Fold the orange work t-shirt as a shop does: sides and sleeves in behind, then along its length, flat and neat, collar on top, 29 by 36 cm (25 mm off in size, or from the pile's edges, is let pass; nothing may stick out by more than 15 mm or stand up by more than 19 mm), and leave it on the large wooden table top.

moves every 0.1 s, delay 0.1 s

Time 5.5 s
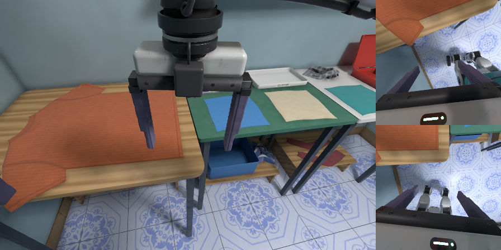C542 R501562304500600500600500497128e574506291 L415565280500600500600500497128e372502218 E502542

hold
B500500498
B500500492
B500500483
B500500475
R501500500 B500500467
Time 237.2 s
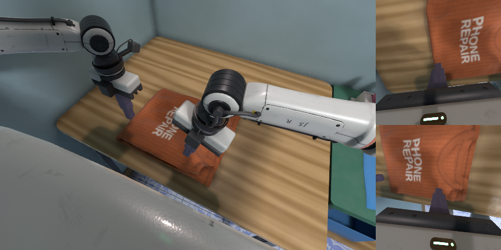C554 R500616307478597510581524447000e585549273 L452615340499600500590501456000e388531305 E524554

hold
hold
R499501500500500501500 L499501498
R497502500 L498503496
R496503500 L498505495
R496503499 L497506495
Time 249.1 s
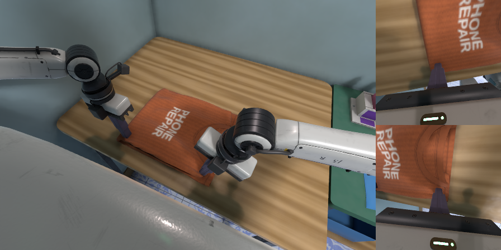C554 R512626298476596511581526447000e598554264 L449624328508600496589491455000e381535296 E524554

L493500504
L495500503501500501500
L496500502
L498501501
hold
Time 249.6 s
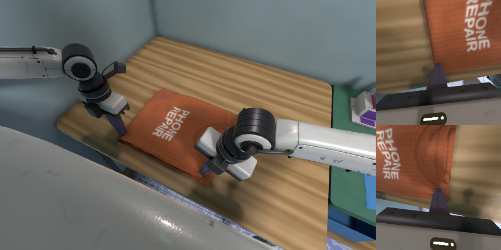C554 R512626298476596511581526447000e598554264 L446624329506600498589494455000e380535294 E524554

hold
hold
R500499500 L499497501
R501494500 L499493501
R500488501 L500490501
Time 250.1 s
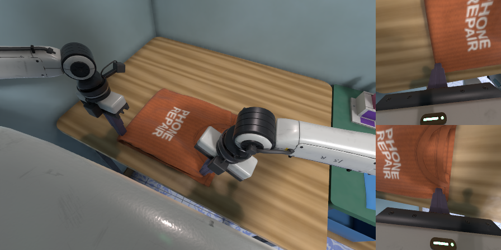C554 R512625298476597511581526447000e598554264 L445624330505600498589494455000e380535294 E524554

R500483500 L500488500
R500483500500499500500 L499486500
R501484503500499499500 L500485500500500501500
R503484508500499498500 L500485500
R506485513500499496510 L502486499500500501500
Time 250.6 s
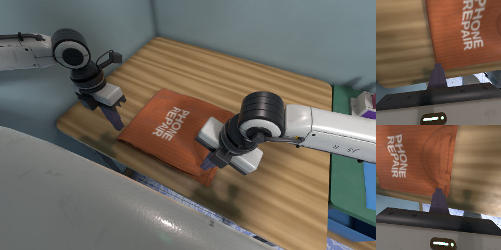C554 R512617299477597511582525448000e598549265 L445616330505600498589495455000e379534293 E524554

R509486519500498496509 L504486498501500502500
R511489523500498496515 L506487497501500502500
R512492525500498496500 L508489497500500502500
R512494524500498496512 L510490496500500502500
R512495524499498496500 L510492495
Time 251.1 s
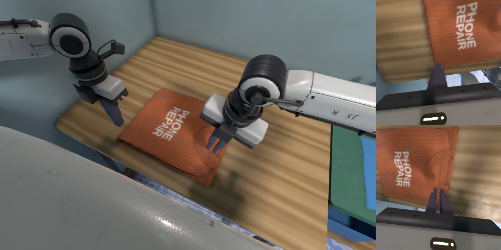C554 R518611310484598510585519451008e595543268 L448609328502600499589498455000e380533295 E524554

R514496526499498495522 L509493496501499501500
R513497527500498496500 L508495497
R513498527500499496507 L506497497500500501500
R513498526500499496500 L504499498
R513498526500498496507
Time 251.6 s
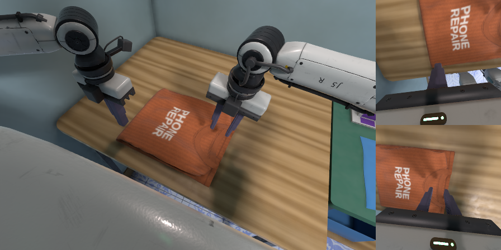C554 R525609326492599507588511454037e588539272 L453606326499600500590501456000e383532299 E524554

R513499526500498496500
R512500524500499496500
R511501522500499496500
R510502521500500496500
R509504520501500497500
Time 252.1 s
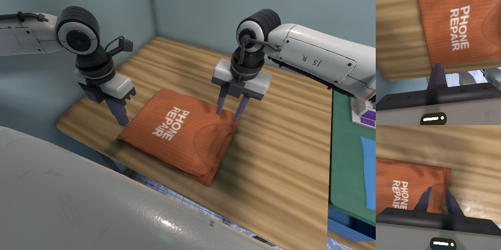C554 R531609338498600506590504456044e581538275 L453606326499600500590500456000e383532299 E524554

R509506518501500498500
R508507515500500498500
R506507513500500498500
R505505511
R504504509501500499500
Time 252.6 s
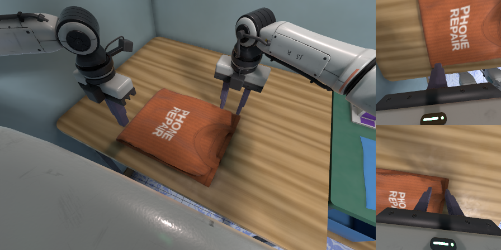C554 R535612347502600506590501456044e572539278 L453606326500600500590500456000e383532299 E524554

R503502505
hold
hold
hold
L504500498500501500510
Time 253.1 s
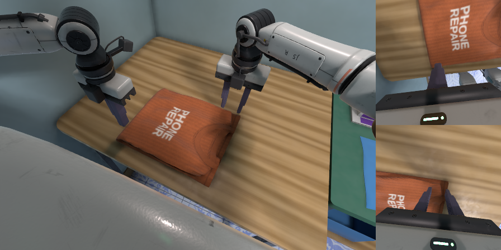C554 R536613348503600506590500456044e570539278 L453606326500600500590500456000e383532299 E524554

R500501500500499499500 L509500495
R500502500500498499500 L514500493500502500500
R499502500499498499500 L517500491500502499515
R500502500499498499500 L520500490500502499500
R500502499500498500496 L522500489500503499505e515494514
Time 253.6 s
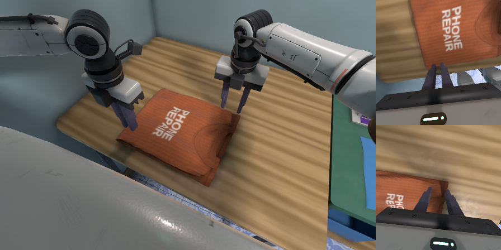C554 R536613348504600506591499458044e569539279 L459606323500600500589500454015e386532302 E524554

R500502499500497500500 L525500488499503499500e519493517
R500502500499497499500 L528500486499503499505e520496518
R500503500499497498500 L529501485500504499500e523499519
R500503499499497499500 L530502485500504499505e525500519
R500503499500496499500 L531502484499504498500e529499518
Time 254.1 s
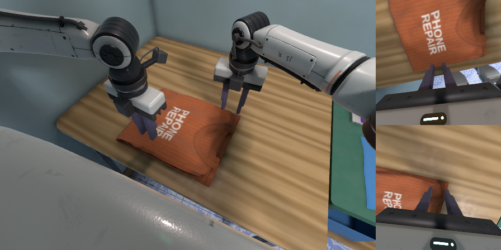C554 R536614348505600505593497463040e568540279 L474606316501600500585499448030e397530312 E524554

R500503499500496499500 L532501484499504498505
R500503499499496499500 L532502484499504498500
R500504499499497499500 L532503485499504499505
R500503500499497499500 L532504485499504498500
R500503500500496499500 L531505484499504498500
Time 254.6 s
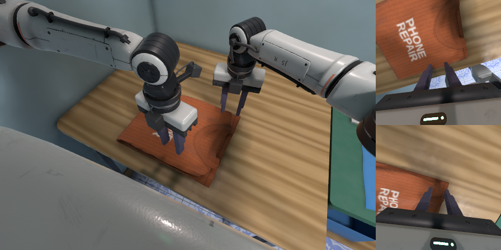C554 R536617348507600504595495470040e567541279 L492608307503600498581496441040e415531322 E524554

R500502499500496498500 L529507486499504498500e530502509
R500502499499497498500 L527508487498504498500
R500502500499498499500 L524509488498503498500
R500503500500498499500 L521510490499502498500
R501502500500498499500 L517511492500502499500
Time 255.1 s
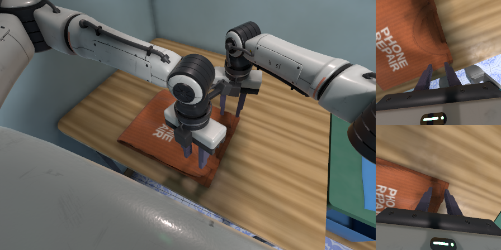C554 R536619347509600503597492475040e565542279 L507614300506600495577492436040e431534327 E524554

R501501500500498500500 L513512494500502499500
R500501500500498500500 L509512495
L506511497
L503507498
hold
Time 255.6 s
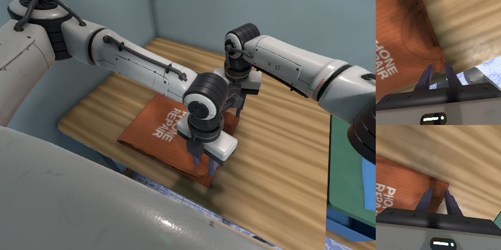C554 R537620347510599504597491479040e565542279 L512620297507600495575492435040e439539328 E524554

hold
hold
R500502500 L501501500
R500504500 L501503500
R500506500 L500506500
R500507499 L500507500
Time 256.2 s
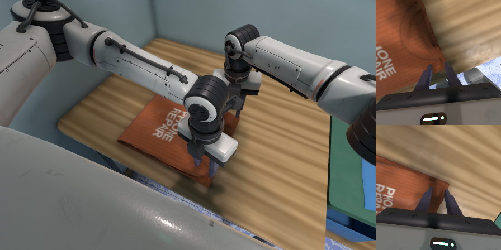C554 R537621347510599504597491478040e565543279 L513621297507600495575491435040e439539328 E524554

R500508499499499500500 L501508500
R500509500 L501508500
R499508500 L500508500499499500500
R500507500 L500508500
R500506500 L501506500500500500500
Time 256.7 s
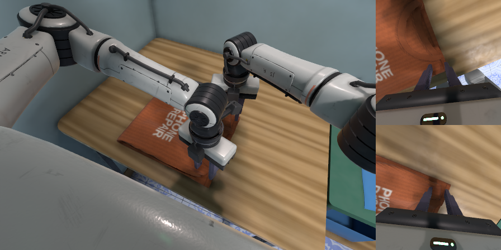C554 R536625347510599503597491479040e563545279 L513625297507600494576491435040e440542327 E524554

R500505500 L501504500
L500502500
hold
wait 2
L500501500
hold
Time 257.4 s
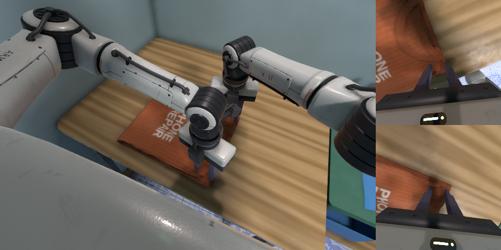C554 R536627347510599503597491479040e563546279 L513627297507600494576491435040e440543327 E524554

hold
hold
hold
L500501500
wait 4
R500501499500500500495 L500501500500500500494
hold
R500501500500500500490 L500501500500500500490
R498501501 L499501501
R497501501499500500485 L498501502500500500490
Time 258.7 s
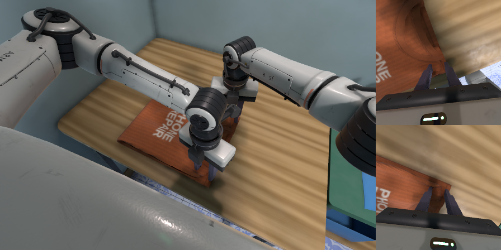C554 R537627347509599503597491479040e563546279 L513627297506600494576491435040e440543327 E524554

R497501500 L498501502500500500494
R497501500500500499486 L498501502500500500490
R498501501 L498501502
R498501501500500500494 L498501502500500500494
R497501501 L498502502
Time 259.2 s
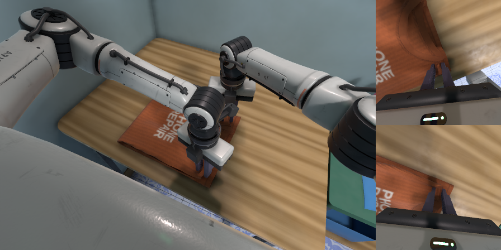C554 R535627348510599503597491479014e560546279 L512627298506600495576492435015e439543327 E524554

R497501501500500500496 L498502502499500500496
R497502501 L498502502
R497502501500500500497 L498501502500500500497
R497501501 L497502502
R497501500500500500495 L497502502
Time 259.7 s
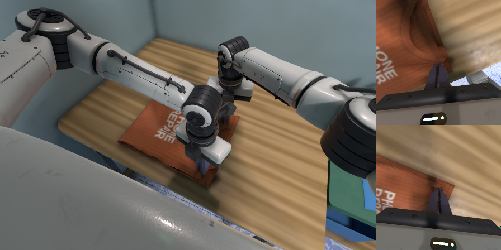C554 R534628348510599503597491479006e558547279 L511628299506600494576491435007e438543327 E524554

R497502500 L497502502
R497502501 L497503502
R497501501 L498503502
L499502501500500500500
L499502501
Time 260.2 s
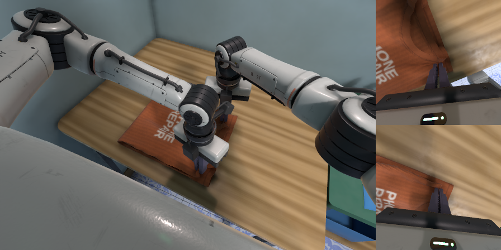C554 R532628348510599503597491479003e556547279 L510628300507600494576491435007e436543327 E524554

hold
hold
R500502500
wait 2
R499500500 L499501501
R499499500 L499499501
R500497500 L499497500
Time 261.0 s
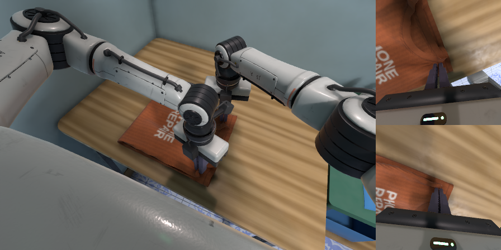C554 R532627348510599503597491479003e556547279 L510628300507600494576491435007e436543327 E524554

R500494500 L500495500
R500493500 L500494500
R500493501 L500493500500500500495
R500493500 L501493500
R501493500 L501493500
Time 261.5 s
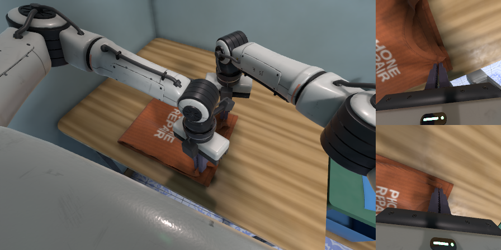C554 R532624348510599503597491479003e558545279 L510624300507600494576491435006e436541327 E524554

R503493499 L502493499
R504494499 L503494498
R505495499 L504495497
R505496498 L505496497
R504497498 L504497498
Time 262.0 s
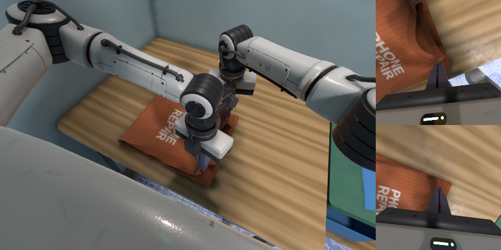C554 R534621348510599503597491479003e560543279 L511621299506600494576491435003e437540327 E524554

R503498499 L503498498
R502499500
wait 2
R500500500 L500500500
hold
R500501500 L500501500
R499504500 L500504500
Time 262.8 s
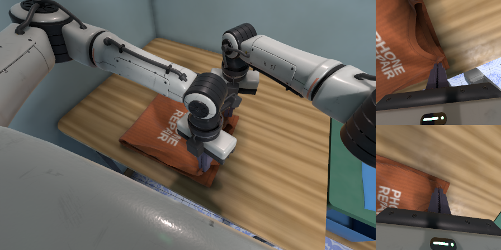C554 R535620347510599503597491479003e563543279 L512620298506600494576491435003e438540328 E524554

R499507501 L499507500
R498509501 L498508501
R498508501 L498507501
R498507501 L499506501
R500504500500500500510 L500504500500500500510
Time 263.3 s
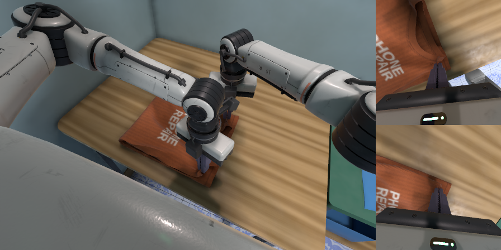C554 R534624348510599503597491479003e560544279 L512624299506600494576491435003e438542327 E524554

R501502500
R503500500500500500522 L502500498500500500522
R505500499 L503500497
R506499498500500500512 L505500496500500500521
R506499498 L505499496
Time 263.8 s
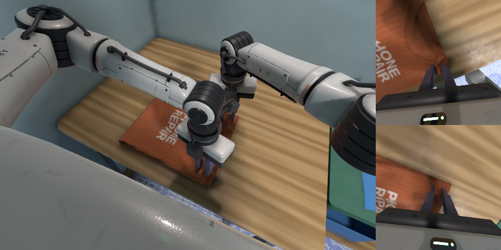C554 R535625347510599502597491479025e561545279 L512625298507600494576491435025e439542327 E524554

R506499498500500500512 L505499496500500500512
R507500499 L505499495
R506500499 L505500495
R505500499 L504500497
R503497499 L502498499
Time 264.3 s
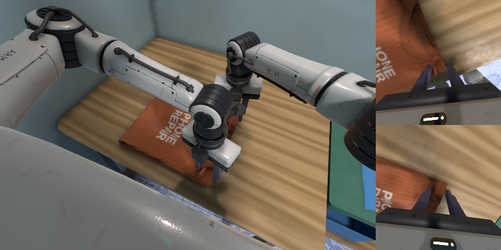C554 R539624347510599503597491479049e565545279 L515624296506600494576491435048e442543327 E524554

R501494500 L501494499
R500489500 L500489499
R500484500 L500484500e500488501
R500481500 L500481500
R500479500 L500479500
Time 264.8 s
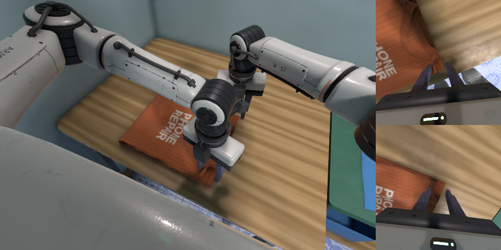C554 R540620346510599503597491479049e567542279 L516620295507600494576491435048e443540328 E524554

R500479500 L500480500
R500482500 L500483500
R500489499 L500488500
R500495500 L500495500
hold
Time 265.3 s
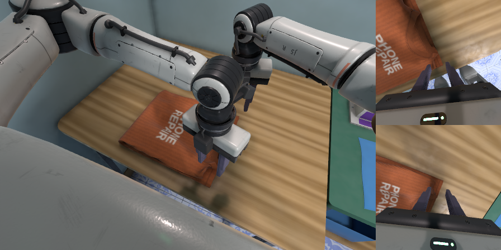C554 R540610346510599503597491479049e569537279 L516610295507600494576491435048e442535328 E524554

R500500500
L500500500
hold
hold
R499500500500500501495 L496500503501499500495
R497500501501500502490 L491499506501499500490
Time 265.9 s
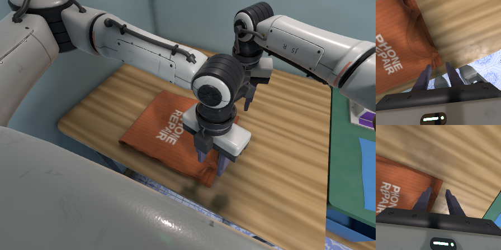C554 R540610346510600503597491479049e569537279 L515610296507600494576491436048e442535328 E524554

R496500501 L488498508500499501500
R496501501500501502494 L487498510500498501486
R496501501500501503500 L485498512501498501500
R495500501501501503495 L483498514502498501495
R494500501501501503500 L481498517501497502500
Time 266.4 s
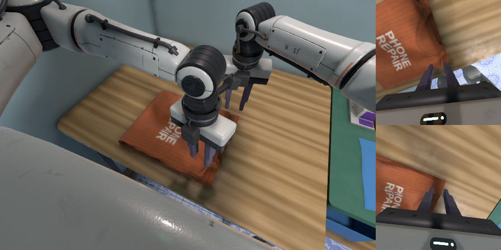C554 R538610347506600503597495478029e569537279 L508609301506600496578493438030e435534327 E524554

R493501501500501503495 L480498519501497502495
R494501502500501504500 L479499521502497502500e477495496
R493501502501501505495 L479499522502497502495
R494502502501501504500 L479499524502496502500
R493502501501501504495 L479499526501496502495
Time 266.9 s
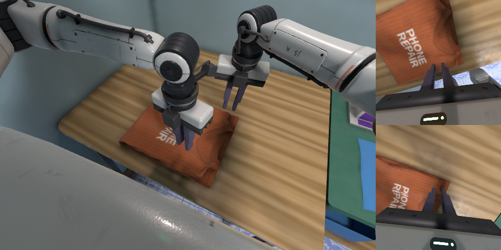C554 R534612348498600505597503476020e570539279 L496609313502600499582498443020e420533324 E524554

R493501502501501505500 L479499528501497502500
R494501501501502505496 L480499528501497501496
R494502501501502505500 L482500531501497501500
R493503501501501505497 L484501534501497501497
R494503501501501505500 L485501535500496500500
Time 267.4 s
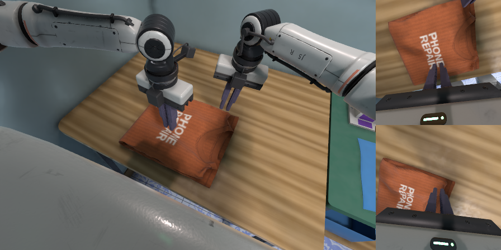C554 R530612348490599507596512473005e572541278 L486609328500600500585500447005e412533321 E524554

R494502501501501505495 L487501536500496500495
R495503501501501504500e504502499 L489501537501497500500e499497499
R496504501501501503500e503508499 L491501537501498500500
R496504501501501503500e503509499 L492501535501497500500
R496506501501501503500 L494501533500497500500
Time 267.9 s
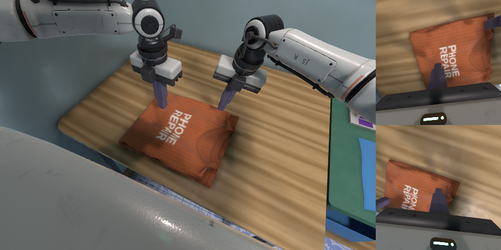C554 R527613349482598509594520472000e575543277 L479608350501600500588499453000e410532320 E524554

R497506501501501502500 L495501530500498500500
R498507500500501502500 L496503527501498501500
R498507500501501502500 L497506525
R498506500501501502500 L499509523
R498506500 L500511520e510502504
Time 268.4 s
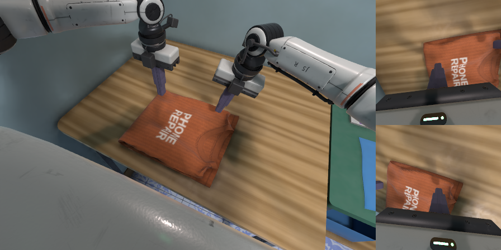C554 R526616349478597510592524470000e576545276 L477610363500600500590500456000e414533322 E524554

R498505501500501501500 L500512517e511503504
R499504500 L500511515e509504503
R499503500501500501500 L501509511e508503503
L500505506
L500501502
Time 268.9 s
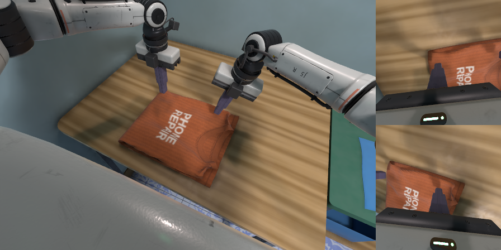C554 R525619349477597511592526470000e576547276 L477616371500600500590500456000e419535324 E524554

hold
hold
R501502500 L501502499
R501503500 L501505498
R500505499 L502507497
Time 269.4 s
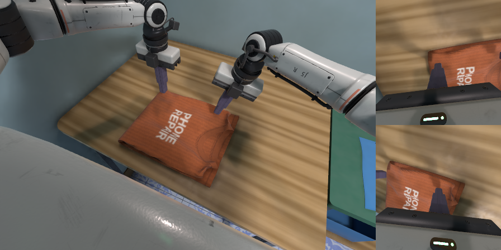C554 R525619349477597511592526470000e577547276 L477616371500600500590500456000e420535324 E524554

R500506499 L503509496
R500507499 L502511497
R501507499499500500500 L501513498
R501507499 L501513498
R500507500 L501513498
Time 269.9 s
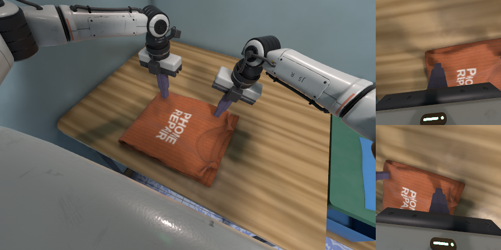C554 R525622349477597510592526470000e576549276 L478622369500600500590500456000e420537324 E524554

R500507500 L500512499
R500506499 L499511500
R500505499 L500509500
R500503499 L500507500
R500502500
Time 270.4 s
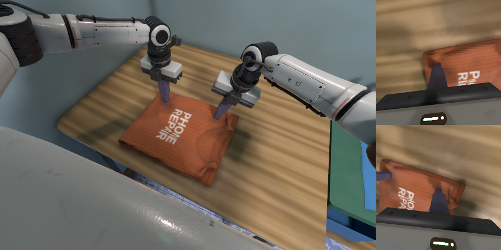C554 R526625348477597510592526470000e576550275 L478627369500600500590500456000e421540324 E524554

hold
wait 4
R500501500
R500502500
hold
R501501500
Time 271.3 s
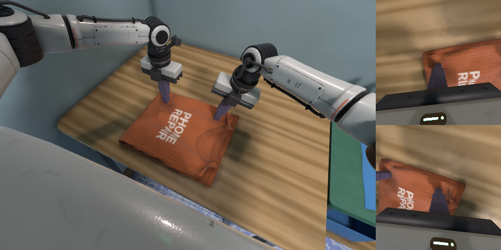C554 R526626348477597511592526470000e576551275 L478627369500600500590500456000e421540324 E524554

R502502500
R504502499
R505502499
R506502498
R505502498
